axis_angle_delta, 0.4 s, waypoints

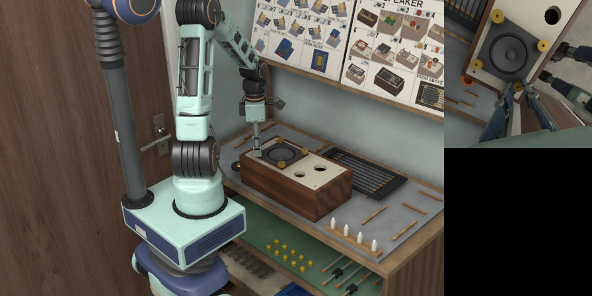R 396 161 150, 0 0 -100, -71 -71 0, 22. Base. Camera -675 -999 1090, 54 67 -51, 75 -65 -7

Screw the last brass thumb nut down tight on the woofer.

position: 0.0 0.0 0.1; rotation: 0.00 0.00 -1.00 48.8; gripper: 1.8
base: 0.0 0.0 0.0
